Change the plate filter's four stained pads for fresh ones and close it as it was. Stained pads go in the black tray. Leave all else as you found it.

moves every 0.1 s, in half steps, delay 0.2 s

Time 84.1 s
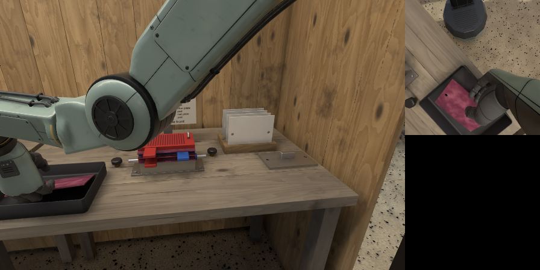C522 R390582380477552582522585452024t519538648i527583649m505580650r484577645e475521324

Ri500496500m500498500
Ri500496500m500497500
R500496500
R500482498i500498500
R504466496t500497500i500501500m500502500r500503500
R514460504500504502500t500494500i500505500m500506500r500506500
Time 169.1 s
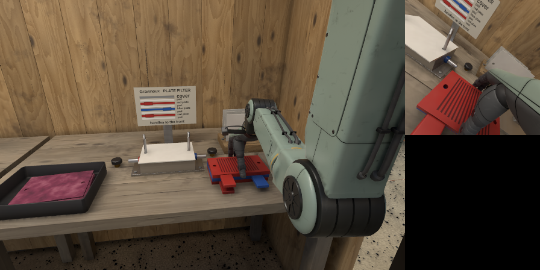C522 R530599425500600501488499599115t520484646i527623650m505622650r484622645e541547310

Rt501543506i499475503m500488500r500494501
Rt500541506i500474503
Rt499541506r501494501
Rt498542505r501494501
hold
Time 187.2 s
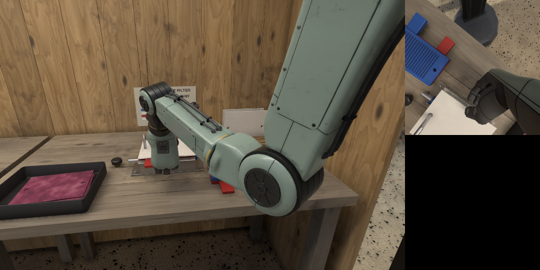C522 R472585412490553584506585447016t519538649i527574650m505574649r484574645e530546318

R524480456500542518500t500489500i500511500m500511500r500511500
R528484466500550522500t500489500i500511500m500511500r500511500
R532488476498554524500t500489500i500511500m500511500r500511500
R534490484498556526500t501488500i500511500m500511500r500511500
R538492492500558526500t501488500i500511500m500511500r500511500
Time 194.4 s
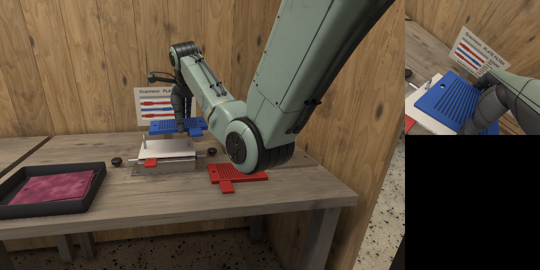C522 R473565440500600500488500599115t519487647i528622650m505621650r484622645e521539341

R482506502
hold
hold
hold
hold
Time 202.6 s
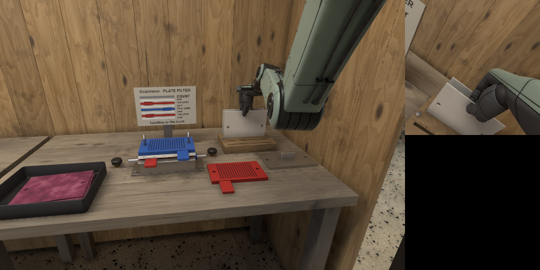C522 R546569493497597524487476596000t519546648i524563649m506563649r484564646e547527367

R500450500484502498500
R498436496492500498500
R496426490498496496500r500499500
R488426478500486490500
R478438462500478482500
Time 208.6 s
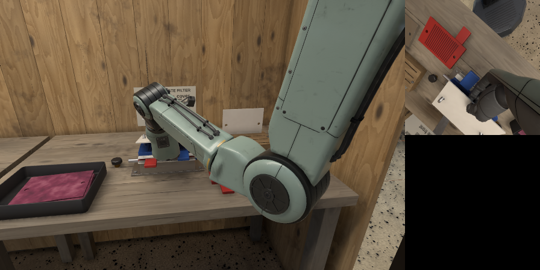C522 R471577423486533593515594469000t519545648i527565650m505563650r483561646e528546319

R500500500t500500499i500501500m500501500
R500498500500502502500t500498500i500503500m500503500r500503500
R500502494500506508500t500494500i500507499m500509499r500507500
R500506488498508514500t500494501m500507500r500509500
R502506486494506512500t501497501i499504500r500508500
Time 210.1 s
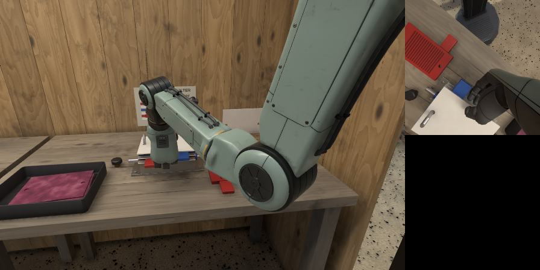C522 R471583418489553584507585448014t520539649i527573650m506573650r483574646e526545322

hold
R502492482
R504482462500502500500t500498500i500502500m500502500r500502500
R509476446502506504500t500495500i500506500m500506500r500505500
R513472438502514506500t500491500i500509500m500509500r500508500
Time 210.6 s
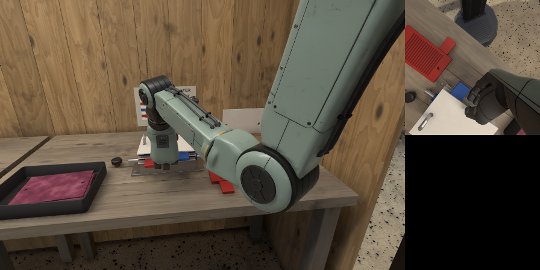C522 R472582414490553584507585447015t520539649i527573650m506573650r483574646e528546320

R519470442500528512500t500490500i500511500m500511500r500510500
R525472452498542520500t500489500i500511500m500511500r500511500
R530476466498552524500t500489500i500511500m500511500r500511500
R534480478500556524500t500488500i500511500m500511500r500511500
R538484488500556526500t500488500i500511500m500511500r500511500
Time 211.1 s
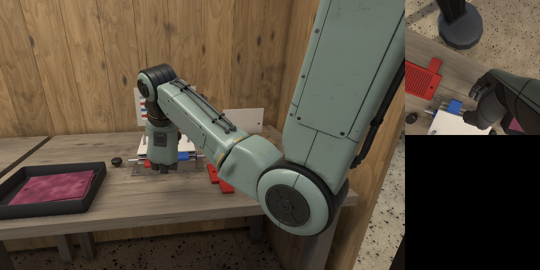C522 R479574400508553584478583449044t519525649i527588650m506588650r483589646e534547312

R542486496500556526500t500488500i500511500m500511500r500511500
R544490504498558526500t500489500i500511500m500511500r500511500
R544494510498558526500t500489500i500511500m500511500r500511500
R544498516500556528500t500489500i500511500m500511500r500511499
R544500520500556528500t500489500i500511500m500511500r500511499
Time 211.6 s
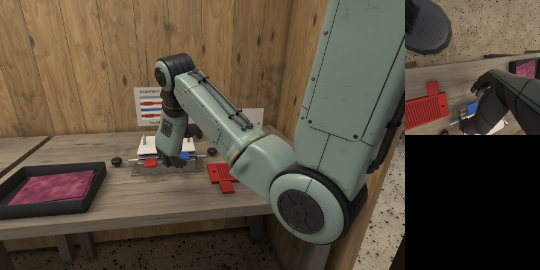C522 R492571399537561570435571473080t519507649i527606650m505606650r483606646e537547310

R544502524500556526500t500489500i500510500m500511500r500511500
R542504526500556526500t500489500i500510500m500511500r500511500
R542508528500556528500t500489498i500510498m500511499r501510499
R542510530500554530500t500490496i500510496m500511497r501511497
R542512530500554530500t500493497m500507497
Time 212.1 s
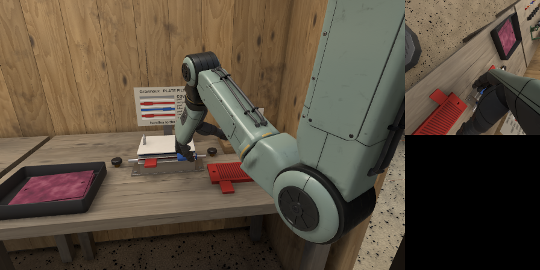C522 R505573404551574544415550515115t519489648i528624649m505624650r483624645e538547310

R540514530502554528500
R540516530502554528500
R540518530500554530500
R538520532502554530500
R536524532502554530500
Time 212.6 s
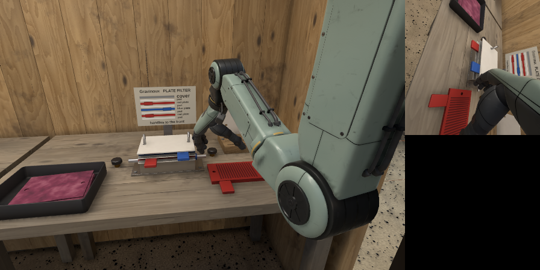C522 R516577412544588518423526559115t519482645i528630646m505631647r484631643e539547311

R536526530502554532500
R536526528502552532500
R534530526502552532500
R534536528504552530500
R532546526504546528500
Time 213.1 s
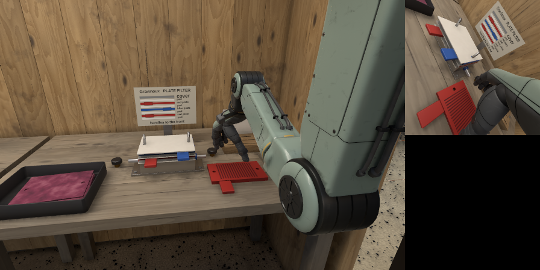C522 R524585420519598501459507591115t519482645i528630646m505631647r484631643e540547311

R528552524504538524500
R518548516502524514500
R508540508502510506500
R504524502502504502500
hold
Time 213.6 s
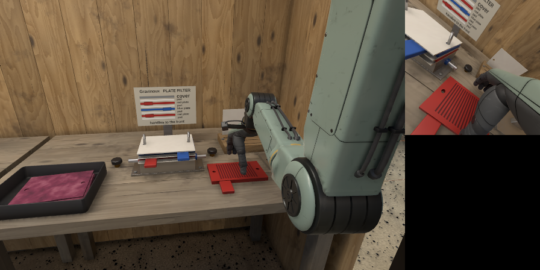C522 R530598426500600500487500599115t519482645i528630646m505631647r484631643e541547311

hold
hold
R498512502
R498524502502500500500
R498526502502502500500
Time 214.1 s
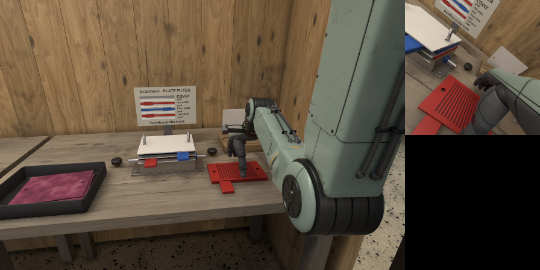C522 R530600426500600500488500599115t519482645i528630646m505631647r484631643e541547310

R498524500
R498520500
R500514500502500500500
R500506500
R500502500
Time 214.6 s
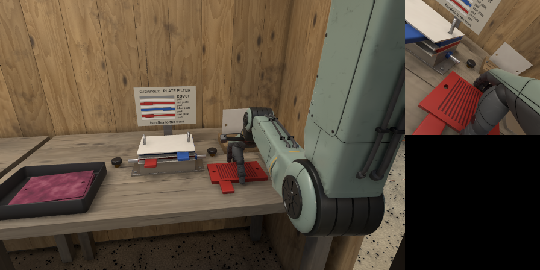C522 R530606426500600501489499599115t519482645i528630646m505631647r484631643e541547310

hold
Rt500502501i500499501m500499501r500498501
Rt500506503i500496503m500495503r500495503
Rt500509504i500492504m500492503r500491503
Rt500511503i500490503m500490502r500489502
Rt501500500i500489502m500488501r500489500
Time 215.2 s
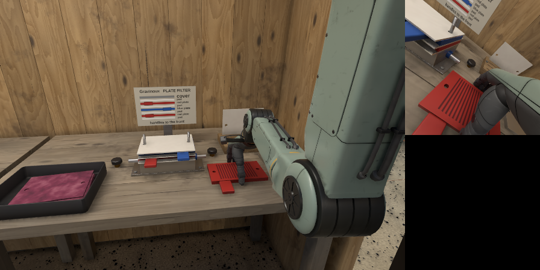C522 R530606426500600502489498599115t519485647i528629648m505628649r484628645e541547310

Rt500501500i500501500m500500501r499500500
Rt500517504i500497502m500498501r500499500
Rt499534506i499490503m500496501r500499500
Rt500542505i499478505m500490501r500495501
Rr500493501
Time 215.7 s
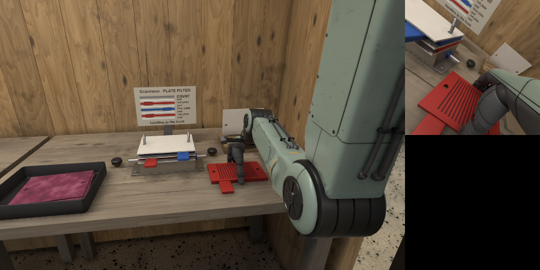C522 R530606426500600502489498599115t520488648i527624649m505623650r484623645e541547309

Rt499541504i500474505m500485500r501492502
hold
Ri500476505m500487500
Rr501495501
hold
R500504498
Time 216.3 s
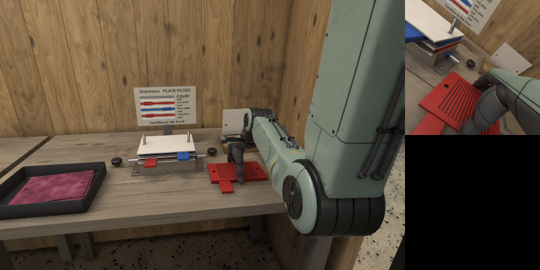C522 R530605426499600502489498599115t520488648i527623650m505622650r484622645e541547310

R500494498
R500480500
R500458502
R498438500
R484410496
R468394492
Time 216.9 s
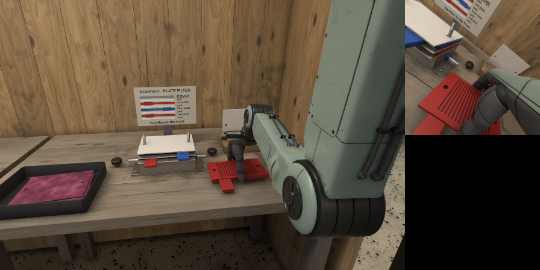C522 R530600426500600502489498599115t519488648i527623650m505622650r484622645e541547309

R444394489
R422404489
R404418493498498500500
R394434499
R386450511
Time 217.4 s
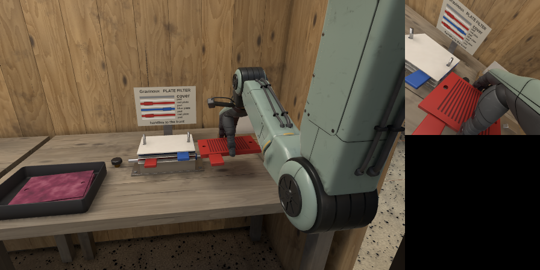C522 R515573423500600502489498599115t519488648i528622650m505622650r484622645e539547315

R380464523498498500500
R382478535
R386490545498500502500
R397500553
R413508555
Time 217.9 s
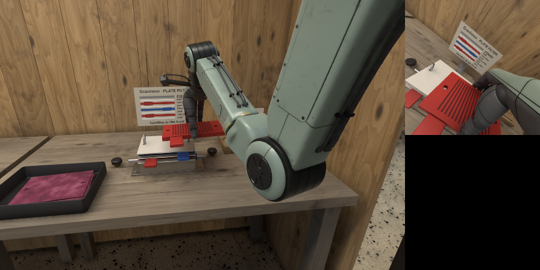C522 R484564429501600500488500599115t519488648i528622650m505622650r484622645e526543333

R439512545
R466512530
R486506514
R498500504t499543504i499478504m501488500
hold
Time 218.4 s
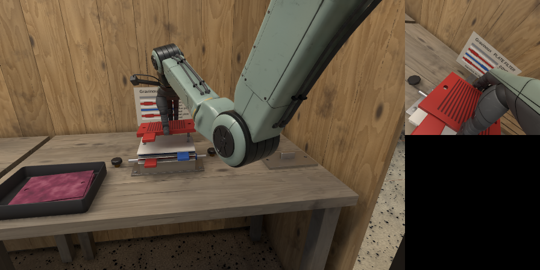C522 R465567440501600499488501599115t519488648i528622650m505622650r484622645e517538343

hold
hold
hold
R502498500
Rt502544505i499480504m500489501r500495501
hold
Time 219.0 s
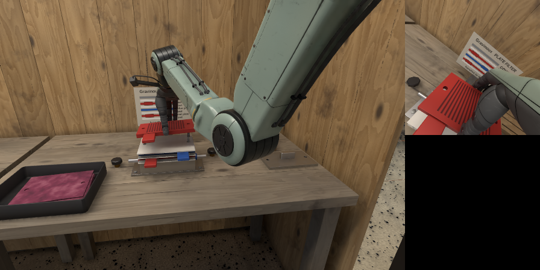C522 R465567441500600500488500599115t518487647i528621650m506621650r484622645e518538342

hold
R500504500502500506500
R500512500502500512500
R502514498502500510500
R502512498502500506500
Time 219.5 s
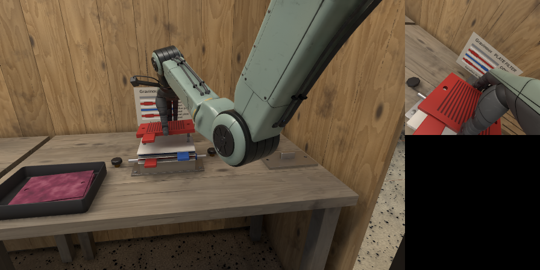C522 R465568441497600501488499599115t518487647i527621650m505621650r484621646e519539341

R500514498
R498512500
hold
hold
hold
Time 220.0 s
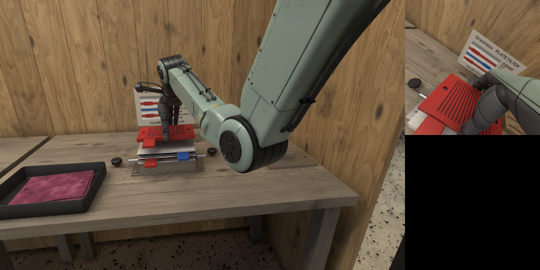C522 R465572441493600501488498599115t518487647i527621650m505621650r484622646e520540339

Rt502544505i499481504
hold
hold
hold
R500508498
R500520498500498500500
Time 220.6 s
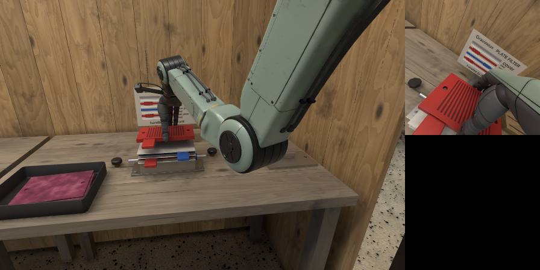C522 R465572441493600502488497599115t519488648i527622650m505622650r484622646e520540339

R500528498
R500528500
R502522500
R502516500t500533505i499486503m501491500r500495501
R500508498t500511503i500495501m500497500r500498500
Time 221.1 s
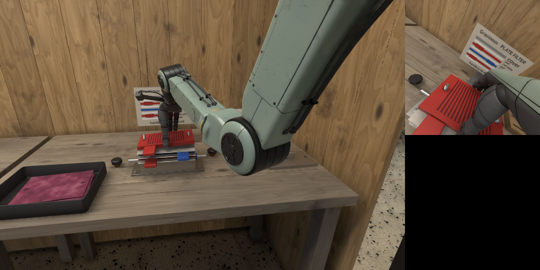C522 R465579441493600502487498599114t520488648i527622650m505622650r484622646e521540338

R500502498t500499500i500501500m500501500r500501500
hold
Rm500501500r500502500
Rt501500500i500501500m500501500r500502500
Rt500498499i500503499m500503499r500503500
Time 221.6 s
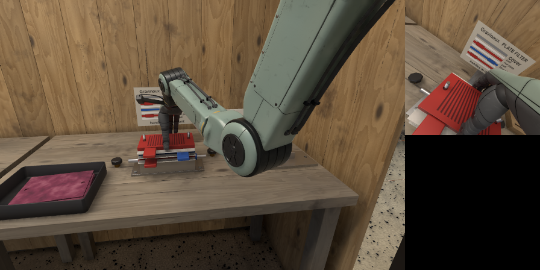C522 R465580440493600502487497599115t519486647i527623650m505623650r484623646e522541338

Rt500494496i500511495m500508496r500508497
Rt499492496i500510494r500508496
R500500500t500496497i500506496
Rt500499499i500501498m500502499
hold
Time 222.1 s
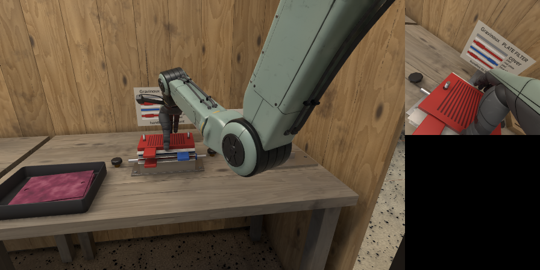C522 R465580440493600502487497599115t519479643i527632645m505631647r484632642e522541338

Rt500501501
hold
R500496500
R500478500
R502460502t500503501m500498501r500499501
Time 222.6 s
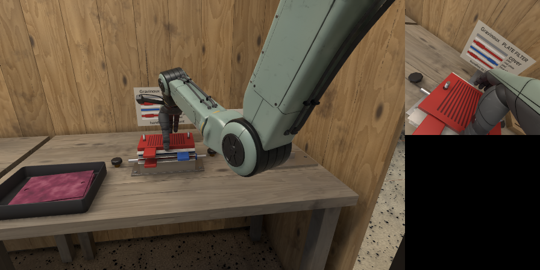C522 R465580440493600502487498599115t520480644i527632645m505632646r484633642e521541338

R510450508t500506503i500496503m500495503r500496503
R522450516t500509504i500493504m500492503r500492504
R550454539502500500500t500510503i500490504m500490502r500490503
R575460559506500500500t500511502i500489503m500489501r500489501
R591470569510500498500t500508501i500491502m500490501r500489500
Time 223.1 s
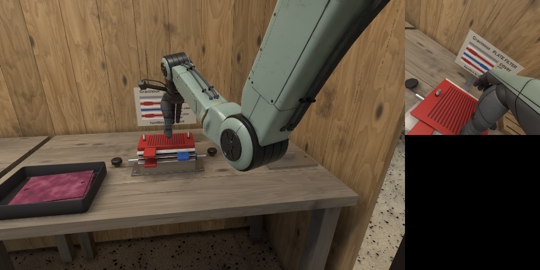C522 R471567445493600503487496599115t520489648i527625649m505624649r484625645e522539342

R595478573512502498500t500503500i500492500m500490500r500489500
R597484573514502498500t500501500i500491500m500490500r500490500
R599488573516500498500t500504500i500490500m500489500r500490500
R599492575516500498500t500508500i500490500m500489500r500489500
R599494575516502498500t500510500i500489500m500489500r500489500
